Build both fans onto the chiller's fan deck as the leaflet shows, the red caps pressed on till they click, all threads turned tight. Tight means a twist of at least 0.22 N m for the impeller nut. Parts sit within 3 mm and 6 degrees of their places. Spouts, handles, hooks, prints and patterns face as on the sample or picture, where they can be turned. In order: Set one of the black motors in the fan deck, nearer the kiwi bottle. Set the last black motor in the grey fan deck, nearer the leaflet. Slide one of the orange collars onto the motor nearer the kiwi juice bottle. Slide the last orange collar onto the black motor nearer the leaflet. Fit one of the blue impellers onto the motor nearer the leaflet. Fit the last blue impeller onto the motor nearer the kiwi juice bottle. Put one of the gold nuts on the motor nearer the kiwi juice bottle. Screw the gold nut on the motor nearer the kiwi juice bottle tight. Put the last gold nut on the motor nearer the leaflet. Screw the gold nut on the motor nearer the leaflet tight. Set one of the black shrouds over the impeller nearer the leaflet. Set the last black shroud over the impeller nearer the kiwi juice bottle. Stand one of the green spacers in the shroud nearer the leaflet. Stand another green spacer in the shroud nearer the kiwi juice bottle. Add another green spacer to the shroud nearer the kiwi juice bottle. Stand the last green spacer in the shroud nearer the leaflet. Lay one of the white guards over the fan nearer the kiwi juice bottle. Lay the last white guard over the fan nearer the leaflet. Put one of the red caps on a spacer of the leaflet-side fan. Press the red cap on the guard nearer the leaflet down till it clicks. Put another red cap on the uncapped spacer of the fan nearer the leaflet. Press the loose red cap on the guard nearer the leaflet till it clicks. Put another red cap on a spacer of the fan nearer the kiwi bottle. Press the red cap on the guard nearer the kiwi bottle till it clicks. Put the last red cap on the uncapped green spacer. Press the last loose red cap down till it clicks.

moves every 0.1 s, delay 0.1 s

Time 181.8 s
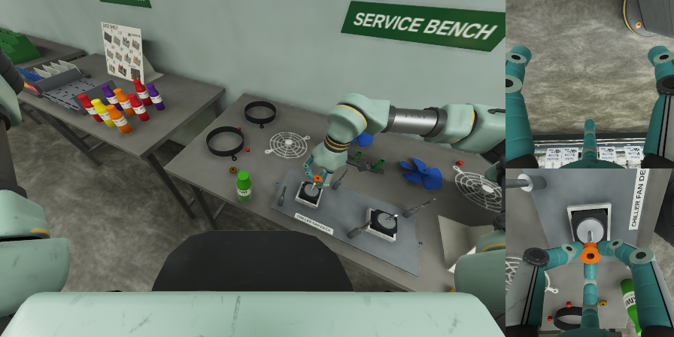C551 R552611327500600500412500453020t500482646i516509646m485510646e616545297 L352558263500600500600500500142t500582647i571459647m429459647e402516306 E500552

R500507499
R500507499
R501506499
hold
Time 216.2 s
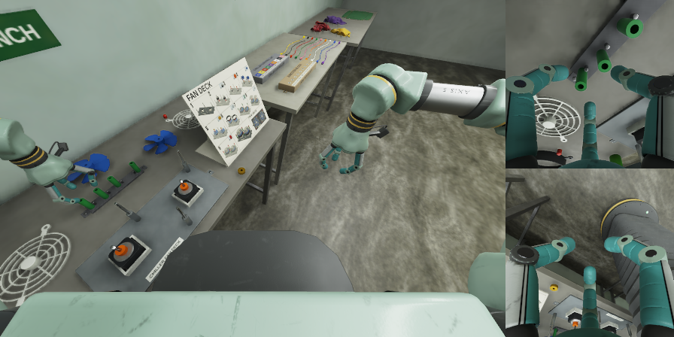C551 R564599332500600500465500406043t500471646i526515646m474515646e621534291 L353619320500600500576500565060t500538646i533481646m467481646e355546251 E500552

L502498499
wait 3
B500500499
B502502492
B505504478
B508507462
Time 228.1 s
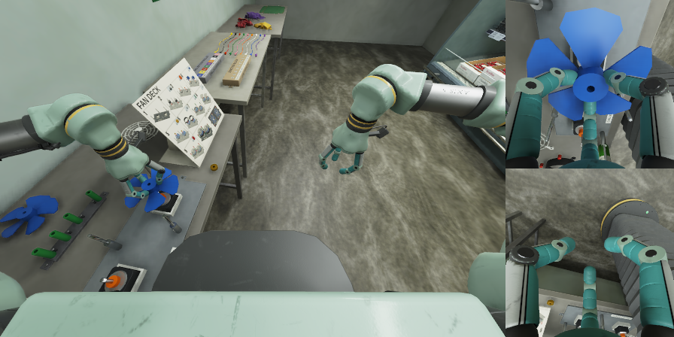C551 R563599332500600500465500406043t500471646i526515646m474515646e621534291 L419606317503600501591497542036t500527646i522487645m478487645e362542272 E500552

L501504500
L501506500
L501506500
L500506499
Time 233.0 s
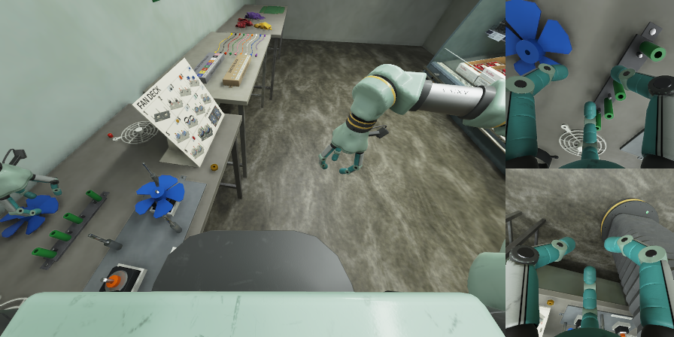C551 R564599332500600500465500406043t500471646i526515646m474515646e621534291 L327617309488599503571506570060t500538646i534481647m467481647e354548241 E500552

Re499500501 L432516492502492504500e505501532
L441515493501494504500e505502534
L452512494501495504500e506502535
L468506496501497503500
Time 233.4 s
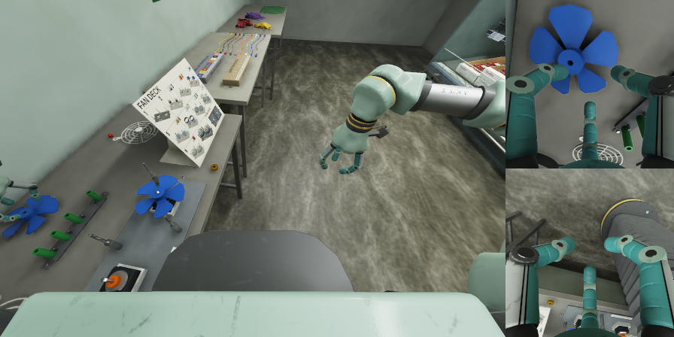C551 R564599332500600500465500406043t500471646i526515646m474515646e621534291 L308622307486599503565507575060t500538646i534481647m467481647e355549248 E500552

L483502497
hold
hold
hold
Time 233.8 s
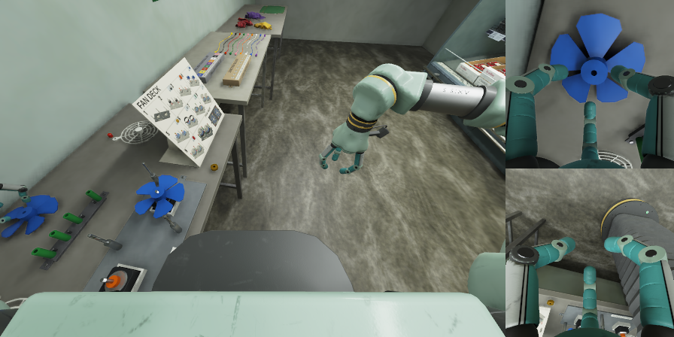C551 R564599332500600500465500406043t500471646i526515646m474515646e622534291 L300624307483599503563508577060t500538646i534481647m467481647e356549253 E500552

hold
hold
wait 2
L503498498
hold
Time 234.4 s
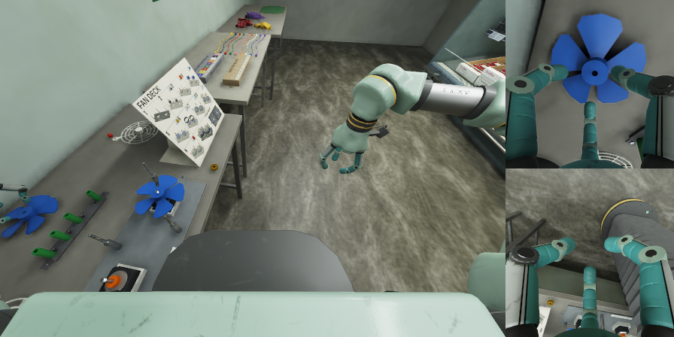C551 R564599332500600500465500406043t500471646i526515646m474515646e621534291 L300624307483599503563508577060t500538646i534481647m467481647e356549253 E500552

hold
L502497499
hold
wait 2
L502505499
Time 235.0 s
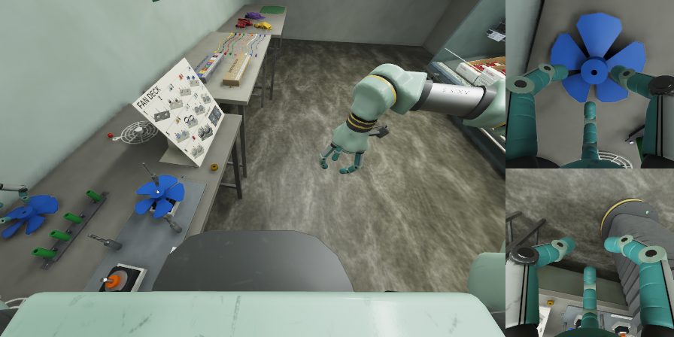C551 R564599332500600500465500406043t500471646i526515646m474515646e621534291 L300624307483599503563508577060t500538646i534481647m467481647e356549253 E500552

L502513500
L502523500
L502528501t500496501i496503500m504502500
L501526500t500489501i489506500m511506500
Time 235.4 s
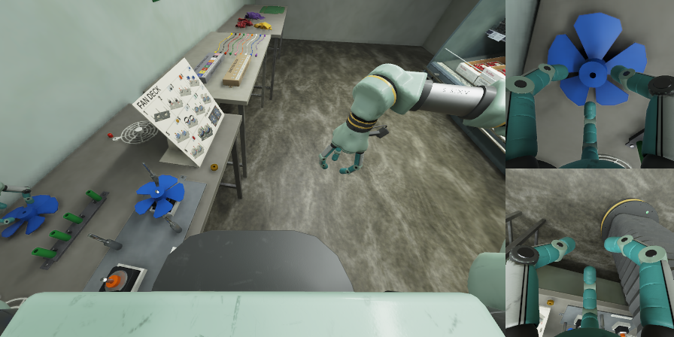C551 R564599332500600500465500406043t500471646i526515646m474515646e621534291 L300629307483599503563508577060t500538646i533481647m467481647e356551255 E500552

L502520500t500488500i489506500
Lt500495498i493504498m506503498
Lt500497500i497502500m503501500
L502501498t500494499i493504498m506504498
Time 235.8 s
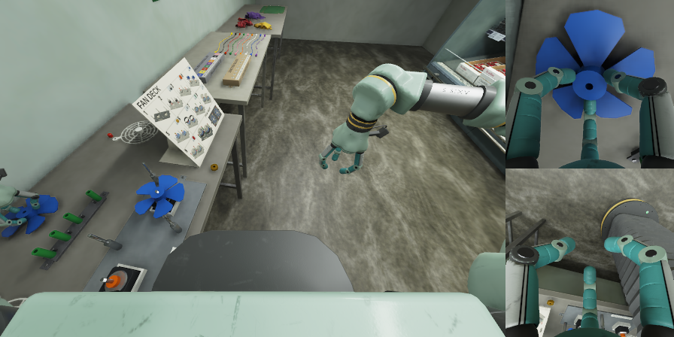C551 R564599332500600500465500406043t500471646i526515646m474515646e621534291 L300635307483598503563508577040t500527647i524486647m476486647e357553257 E500552

Lt500488497i486508495m514508495
Lt500483493i478513489m521513490
Lm519512490
Lt500485494i481512490m517511491
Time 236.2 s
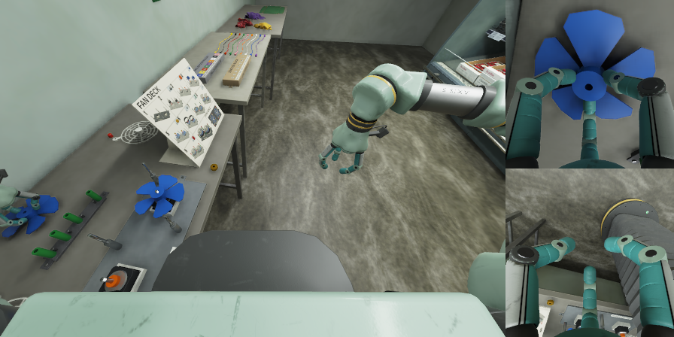C551 R563599332500600500465500406043t500471646i526515646m474515646e621534291 L300635307483598504563508577037t500525646i523486646m478486646e357554258 E500552

Li481512491
L501498499t500485494i480513490m518512491
L503489499
L508477500
L522464501500501500500
L538455502
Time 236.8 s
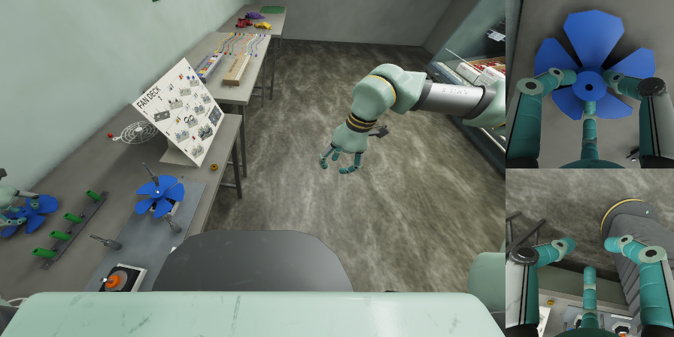C551 R564599332500600500465500406043t500471646i526515646m474515646e622534291 L302632307483599503563508577036t500526646i523486646m478487646e356551254 E500552

L553454504500502500500
L561457505500502500500
L565462507500502500500
L568467507500502500500
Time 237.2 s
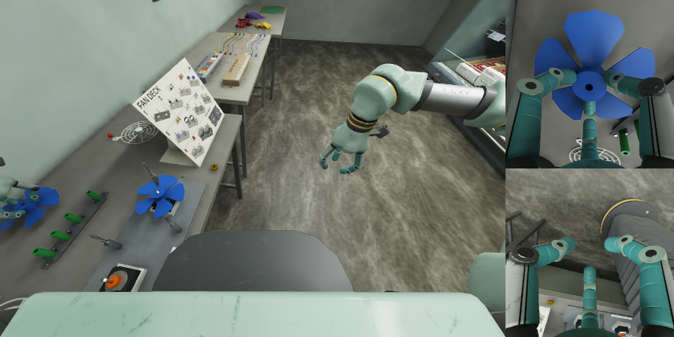C551 R564599332500600500465500406043t500471646i526515646m474515646e622534291 L314621309484599504565508576036t500526646i523486646m478487646e354548244 E500552

L569470508500502500500
L571472507500503500500
L572474506
L573476506500503500500
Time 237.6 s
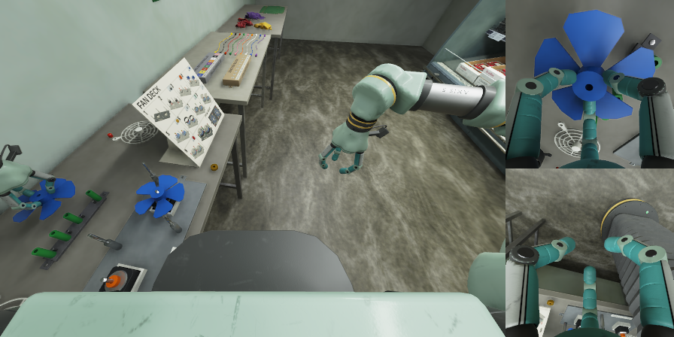C551 R564599332500600500465500406043t500471646i526515646m474515646e621534291 L338611312483598504567508574036t500526646i523486646m478487646e354548239 E500552

L573478507
L573479507500503500500
L573481507
L573482507500503499500e506489532
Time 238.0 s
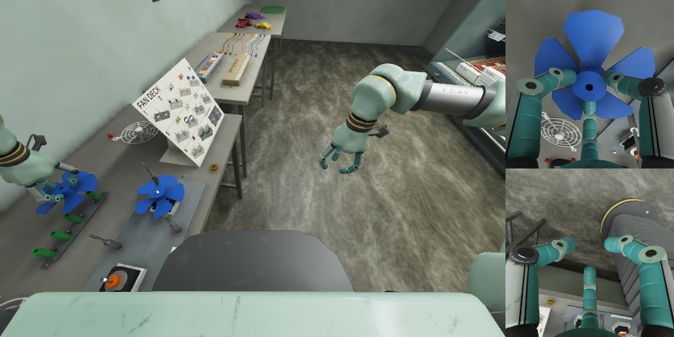C551 R564599332500600500465500406043t500471646i526515646m474515646e621534291 L360604314483598505568508572036t500526646i523486646m478487646e354546244 E500552

L573483507e508486537
L574483507500502499500
L574484507500502500500
L574485506499502500500
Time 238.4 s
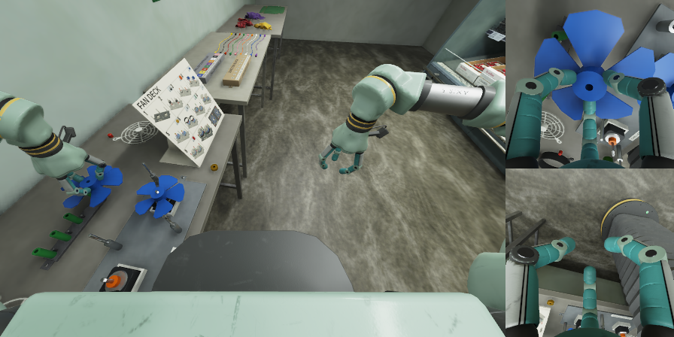C551 R564599332500600500465500406043t500471646i526515646m474515646e621534291 L382600317483598505570508571036t500526646i523486646m478487646e356542255 E500552

L574486507500503500500
L574487506
L574489507500503499500
L574489507i481514490m518512491
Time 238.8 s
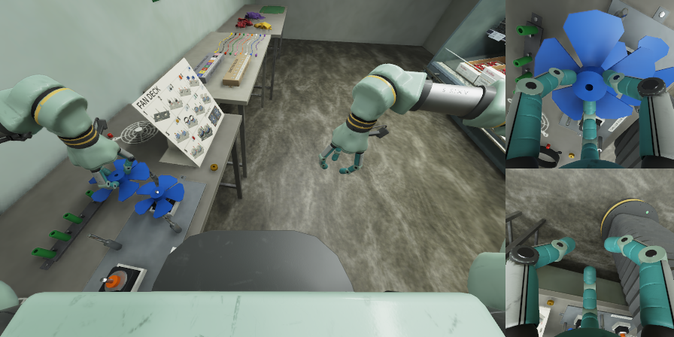C551 R563599332500600500465500406043t500471646i526515646m474515646e621534291 L402596319483598505572509569036t500526646i523486646m478487646e361539267 E500552

L575491507500503499500
L575492506
L575494507500503500500
L575496507
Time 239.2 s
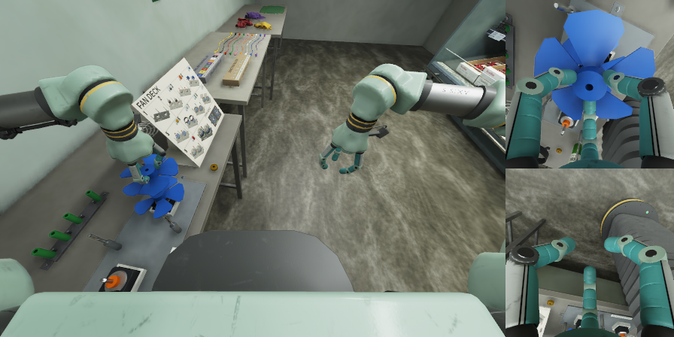C551 R563599332500600500465500406043t500471646i526515646m474515646e621534291 L427593322484598506574508567036t500526646i523486646m478487646e376535290 E500552

L574499507500502500500
L572503506500502499500
L560509505m517512492
L545513503
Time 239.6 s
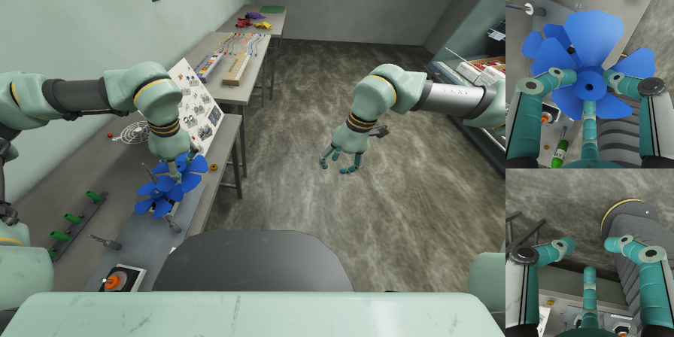C551 R563599332500600500465500406043t500471646i526515646m474515646e621534291 L450593324483598506575509565036t500526646i523486646m478487646e393535306 E500552

L526511501
L512507500
Li482513491m517512492
L500500499
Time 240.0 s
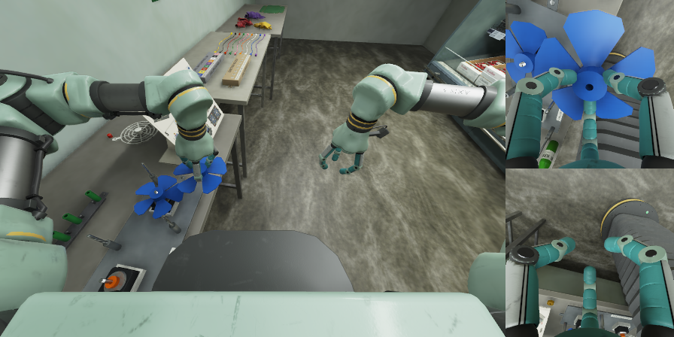C552 R563599331500600500465500406043t500471646i526515646m474515646e621534290 L459597325484599506576508565036t500526646i523487646m477487646e399537310 E500552

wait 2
Lt500485494m516511492
Li483513491
hold
L497499498
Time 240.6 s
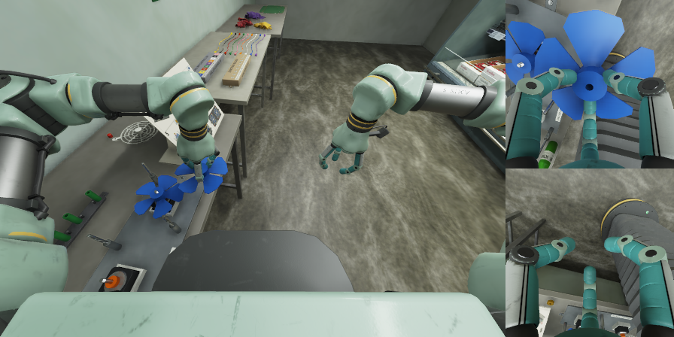C551 R563599332500600500465500406043t500471646i526515646m474515646e621534291 L459597325484599506576508565037t500526646i523487646m477487646e399537310 E500552

hold
hold
hold
hold
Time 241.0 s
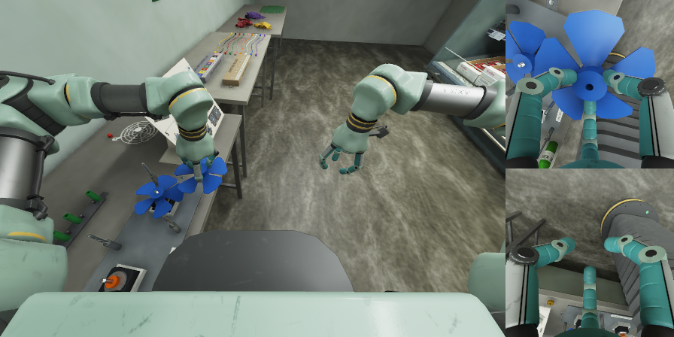C551 R563599332500600500465500406043t500471646i526515646m474515646e621534291 L458597325484599506576508565037t500526646i523487646m477487646e398537310 E500552

hold
B500499504
B499498511
B498497521
B498495530
B498493538
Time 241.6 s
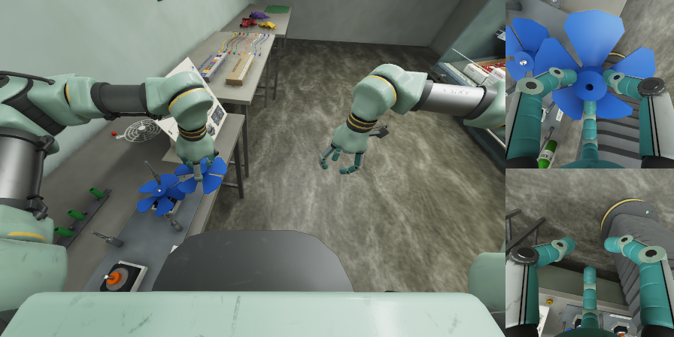C552 R563599331500600500465500406043t500471646i526515646m474515646e621534290 L458597325484599506576508565037t500526646i523487646m477487646e398537310 E500552

B497492546
B496491554
B496489561
B496488567
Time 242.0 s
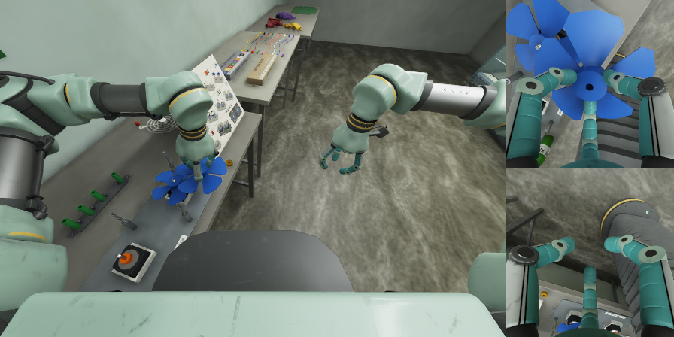C552 R563599331500600500465500406043t500471646i526515646m474515646e620534293 L458597325484599506576508565037t500526646i523487646m477487646e397537307 E500552

B496487573
B495487578
B495486581
B495485583
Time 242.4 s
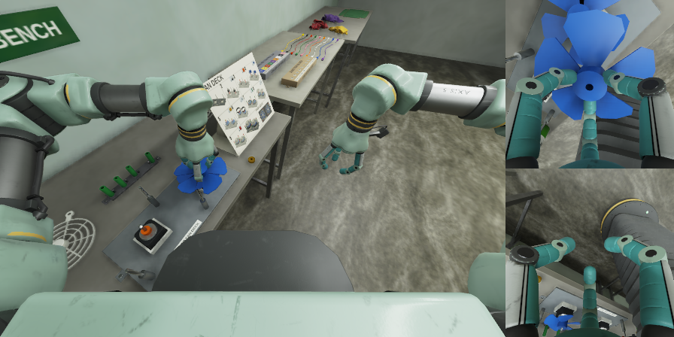C552 R563599331500600500465500406043t500471646i526515646m474515646e619534294 L458597325484599506576508565037t500526646i523487646m477487646e396537306 E500552

B495485585
B495485586
B495485586
B495485585
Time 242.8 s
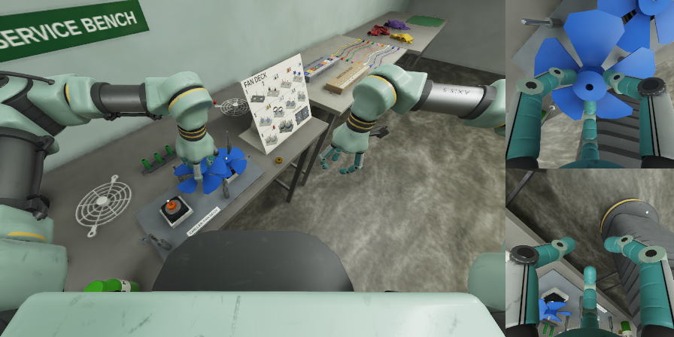C551 R563599332500600500465500406043t500471646i526515646m474515646e621534291 L458597325484599506576508565037t500526646i523487646m477487646e398537310 E500552

B495486583
B495486579
Lm516512492 B495487574
B496488569
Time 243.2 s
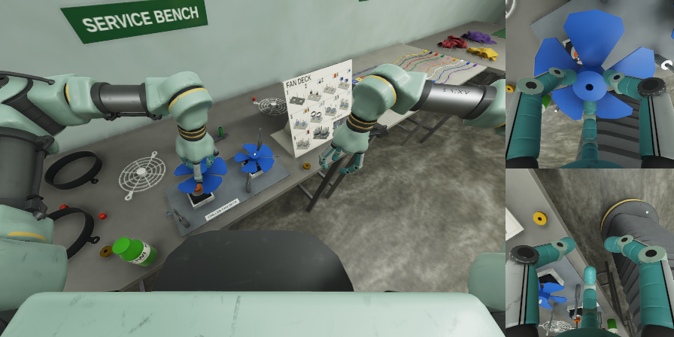C551 R563599332500600500465500406043t500471646i526515646m474515646e620534293 L458597325484599506576508565037t500526646i523487646m477487646e397537307 E500552

B496489564
B496490557
B496491550
B497492542
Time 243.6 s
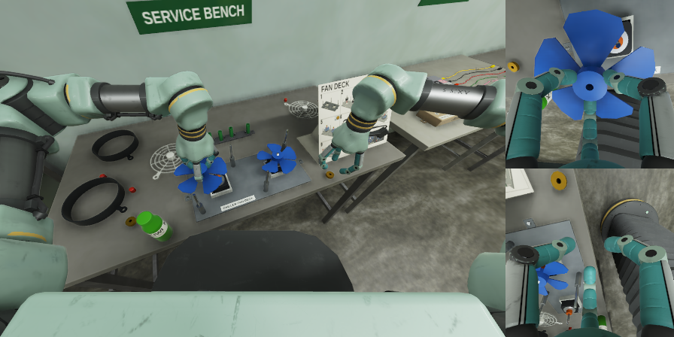C551 R563599332500600500465500406043t500471646i526515646m474515646e621534291 L458597325484599506576508565037t500526646i523487646m477487646e398537310 E500552

B498494534
B499496524
B499498515
hold
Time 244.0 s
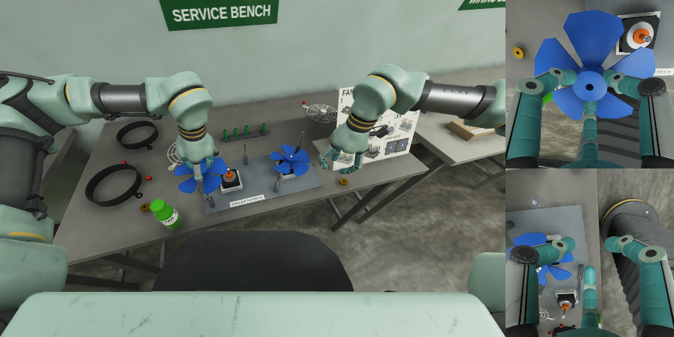C551 R563599332500600500465500406043t500471646i526515646m474515646e621534291 L458597325484599506576508565037t500526646i523487646m477487646e398537310 E500552

hold
hold
hold
hold
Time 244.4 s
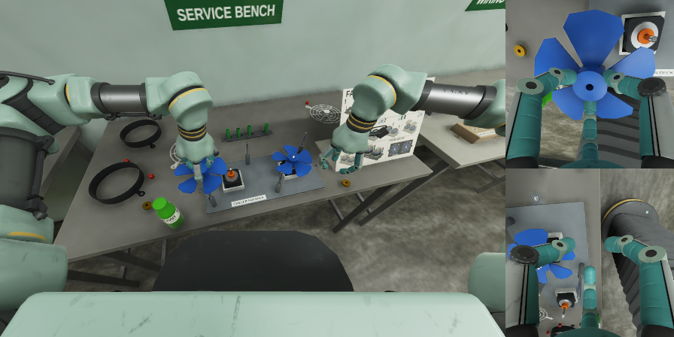C551 R563599331500600500465500406043t500471646i526515646m474515646e621534291 L458597325484599506576508565037t500526646i523487646m477487646e398537310 E500552

L506495504
L514492511500502500500
L528492522500504500500
L539495531500507500500
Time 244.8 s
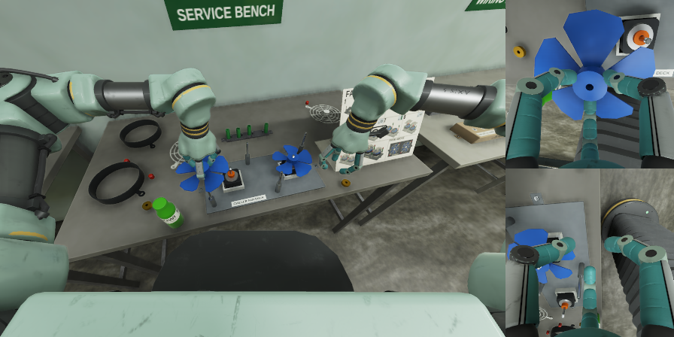C551 R563599332500600500465500406043t500471646i526515646m474515646e621534291 L461596327484599506576508564037t500526646i523487646m477487646e400537311 E500552

L546505536501510500500
L546515536501511500500
L535524527501510500500
L522528517501507500500
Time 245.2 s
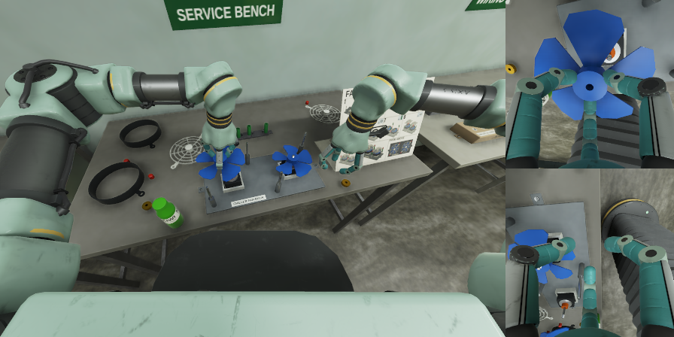C552 R563599331500600500465500406043t500471646i526515646m474515646e620534290 L475599339485599508583509555037t500526646i523487646m477487646e416537318 E500552

L510521508t500484493i483514491
L503512502
hold
hold
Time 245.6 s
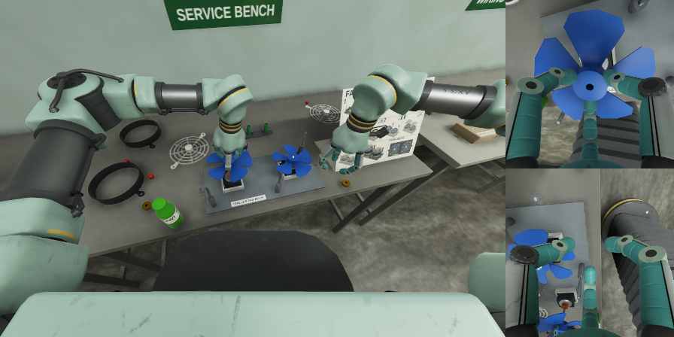C552 R563599331500600500465500406043t500471646i526515646m474515646e621534290 L478605341485598509585508553037t500526646i523487646m477487646e419540319 E500552

Lt500482492i482514490m517513491
hold
hold
L499501499500501499500
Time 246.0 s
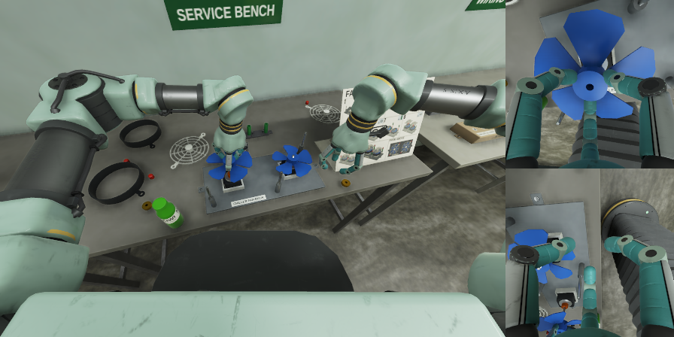C552 R563599331500600500465500406043t500471646i526515646m474515646e621534291 L478605342485598509585508553036t500526646i523487646m477488646e419540319 E500552

L498503499
L498505499500501498500
L498506499
L498507499500500498500
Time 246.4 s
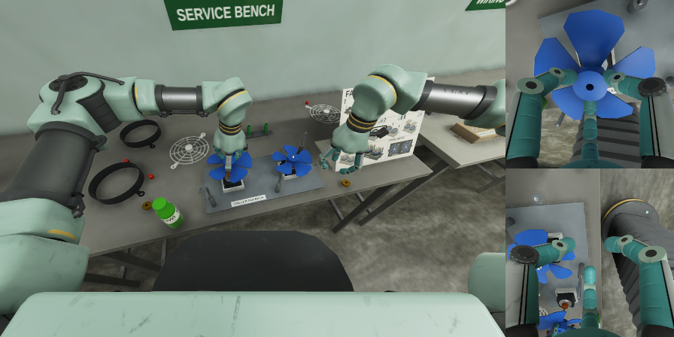C551 R563599331500600500465500406043t500471646i526515646m474515646e621534290 L478606342486599509585507552036t500526646i523487646m477488646e418542319 E500552

L499507499
L499507499
L499506498
L499504498
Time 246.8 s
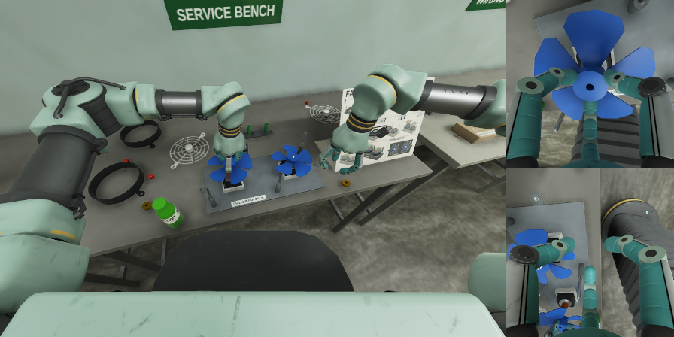C551 R563599331500600500465500406043t500471646i526515646m474515646e621534291 L478609342487599509585506552036t500526646i523487646m477488646e417544319 E500552

L499503499
hold
hold
hold
L499507499
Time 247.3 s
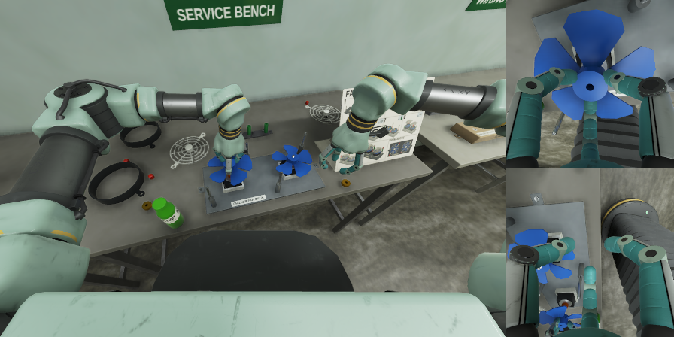C551 R563599331500600500465500406043t500471646i526515646m474515646e621534291 L478610342487599509585506552036t500526646i523487646m477488646e417544319 E500552

L499514499
L499519499
L499519499
L498520499t500484493i479511490m519511491
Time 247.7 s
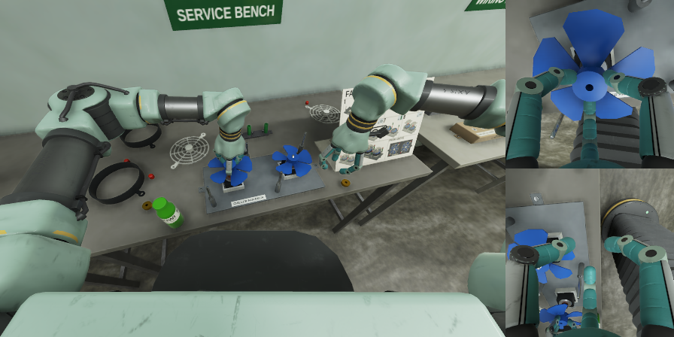C551 R563599332500600500465500406043t500471646i526515646m474515646e621534291 L478612342488599510585506552036t500526646i524487645m478487645e418546320 E500552

L498521499t500488496i484509494m514509495
L499511501t500496498i494503498m505503498
L499502499t500501500i501500500m500500499
Lt500502500i503500500m499499499
